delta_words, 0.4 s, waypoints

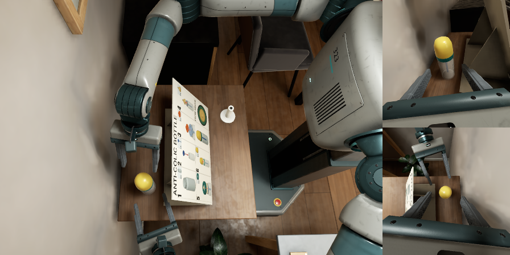R -129 786 170, -6 93 -37, -99 0 15, 86. L -107 946 69, -30 50 81, 94 0 35, 92. Base. Camera 1068, 3 94 35, 100 -4 0

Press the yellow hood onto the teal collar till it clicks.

R up 9 away 3 tipaway 0 L up 1 near 1 tipaway 0 B500500500
